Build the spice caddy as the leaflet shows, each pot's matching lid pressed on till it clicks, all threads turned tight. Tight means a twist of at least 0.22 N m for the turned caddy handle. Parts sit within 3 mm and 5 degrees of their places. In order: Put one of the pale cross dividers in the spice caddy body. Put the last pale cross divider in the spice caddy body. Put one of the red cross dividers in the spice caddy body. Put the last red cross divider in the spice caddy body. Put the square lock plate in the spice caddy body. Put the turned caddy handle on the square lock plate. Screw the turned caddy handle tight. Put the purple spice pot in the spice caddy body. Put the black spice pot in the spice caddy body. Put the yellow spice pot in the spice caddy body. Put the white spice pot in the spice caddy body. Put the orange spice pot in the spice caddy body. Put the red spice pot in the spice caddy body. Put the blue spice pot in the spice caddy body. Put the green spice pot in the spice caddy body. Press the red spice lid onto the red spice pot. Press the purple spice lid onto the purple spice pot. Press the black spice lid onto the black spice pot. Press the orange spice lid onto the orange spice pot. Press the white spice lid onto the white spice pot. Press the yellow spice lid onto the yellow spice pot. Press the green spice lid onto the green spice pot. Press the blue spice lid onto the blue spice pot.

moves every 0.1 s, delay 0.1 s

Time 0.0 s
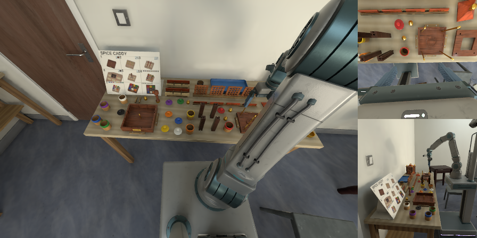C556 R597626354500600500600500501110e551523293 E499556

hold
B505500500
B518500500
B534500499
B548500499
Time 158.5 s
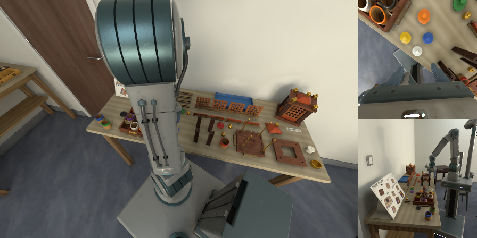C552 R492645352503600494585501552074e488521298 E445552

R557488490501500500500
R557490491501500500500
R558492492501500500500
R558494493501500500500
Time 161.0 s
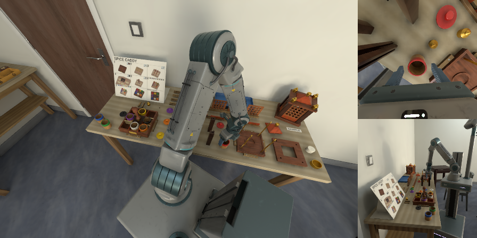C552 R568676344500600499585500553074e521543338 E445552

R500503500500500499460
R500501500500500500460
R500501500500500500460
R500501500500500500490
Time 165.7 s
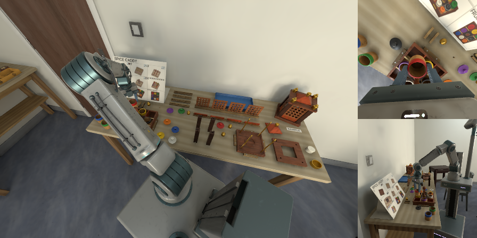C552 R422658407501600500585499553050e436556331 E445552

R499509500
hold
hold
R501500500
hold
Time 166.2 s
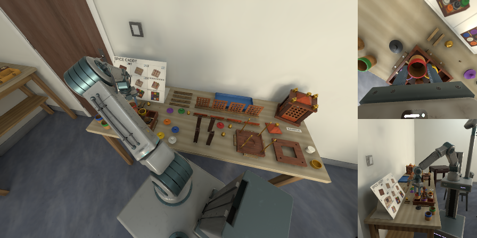C552 R421664407501600500585499553050e435559333 E445552

hold
R501500501
hold
hold
hold
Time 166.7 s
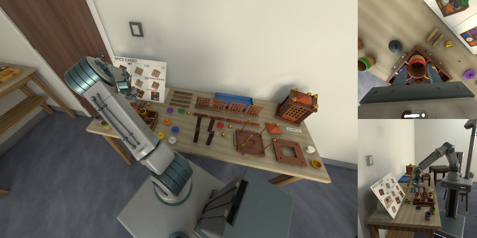C552 R421664407501600500585499553050e435559333 E445552

R499505499
R499510499
R500512499
R500512500
R500514500
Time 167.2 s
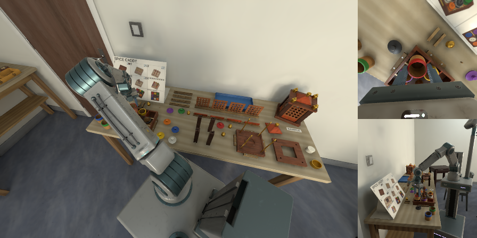C552 R421667407501600500585499553050e434560334 E445552

R500517500
R500517500
R501515500
R500510500
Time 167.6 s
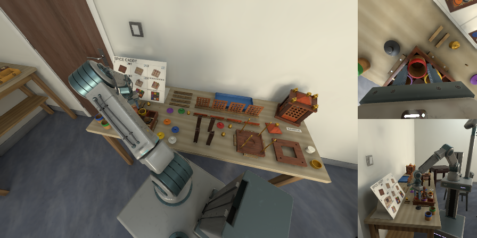C552 R421673407501600500585499553050e433564336 E445552

R500506500
hold
hold
R500502499500500500513
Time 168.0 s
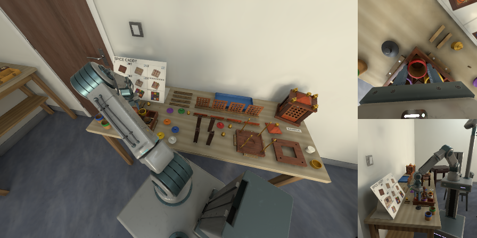C552 R421676407501600500585499553050e433565337 E445552

hold
R500501500
hold
R500496500
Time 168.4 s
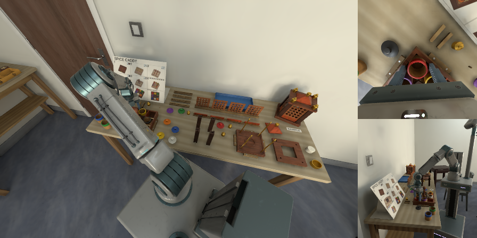C552 R421677407501600500585499553063e433565337 E445552

R500490500e498497495
R496479499500498500500
R491467498500495500500
R479464495500490500500
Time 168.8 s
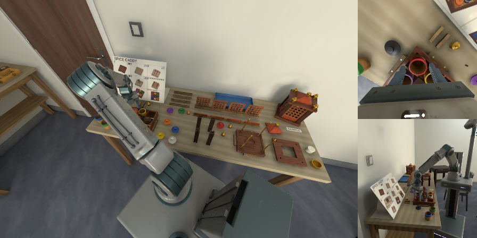C552 R420673407501600500585499553063e432564335 E445552

R465471491500484500500
R453486489500479500500
R448500488500477500500
R448509487500477500511
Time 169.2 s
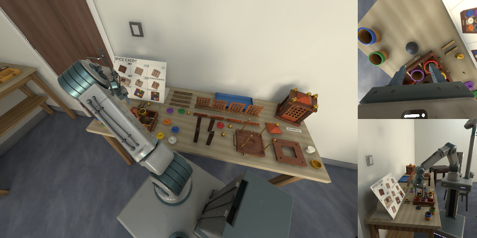C552 R405661403501600500569499573063e432560330 E445552

R447512487500476500500
R448513487500476500500
R448513488500476500500
R449512488500477501500
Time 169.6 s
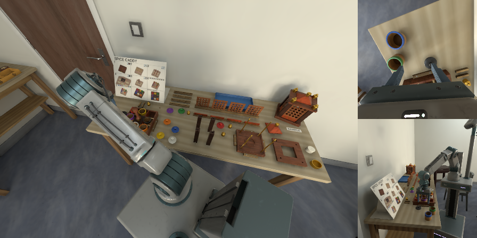C552 R386665399501600500544499590074e425568330 E445552

R452512488500479501500
R462510491500483501500
R474507494500488500500
R486503497500494500500
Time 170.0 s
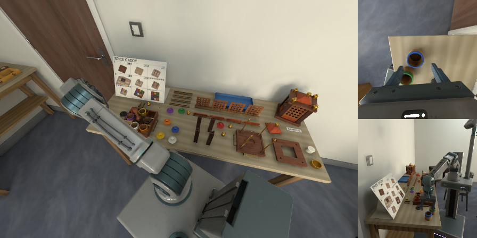C552 R365671394501600500513500599074e419580331 E445552

hold
R499500500
hold
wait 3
R500499500500499500500
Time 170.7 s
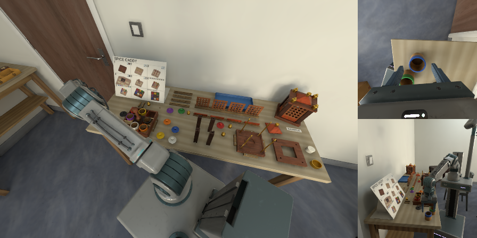C552 R363671393501600500510500599074e418583331 E445552

hold
hold
hold
R500508500
R500516500e495510499
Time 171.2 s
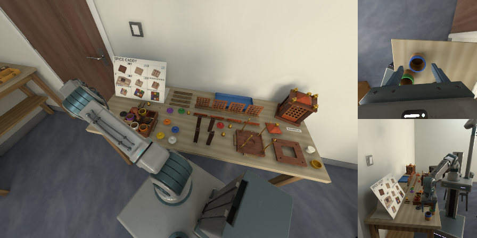C552 R362671394501600500509500600074e418583331 E445552

R500519500
R500514500
R500508500
R500504500500500500460
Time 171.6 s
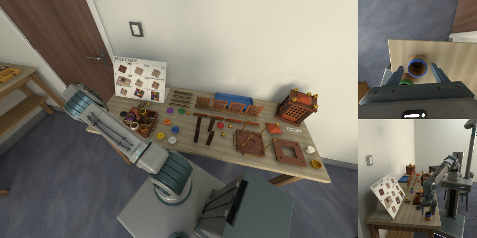C552 R363677394501600500509500600074e416586331 E445552

R499502500500500500460
R500501500500500500460
hold
hold
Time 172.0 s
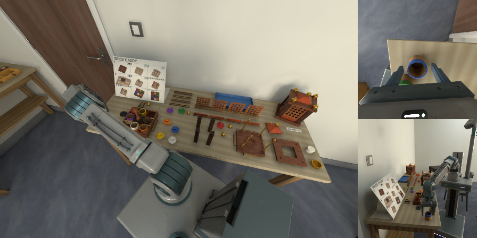C552 R362678394501600500509500600060e416587332 E445552

R500500499500500500460
R500500499500500500490
R500500500500500500490
R500500500500500500490
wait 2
